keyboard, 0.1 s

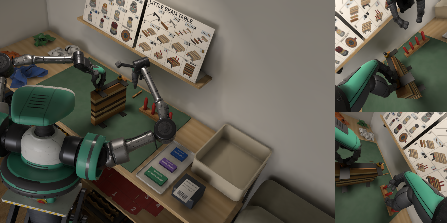R -18 1071 1366, 0 100 0, -6 0 100, 26, tips 15 26 125, 24 68 126, 7 68 125, -10 41 66, -21 39 60. L -207 1131 1395, 0 100 0, -66 0 -76, 6, tips 15 -34 124, 24 -55 125, 6 -55 125, -10 -42 56, -22 -41 51. Base. Camera 2232, 9 67 74, 99 -14 0

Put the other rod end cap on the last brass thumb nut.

R> x1 L> f1 x6
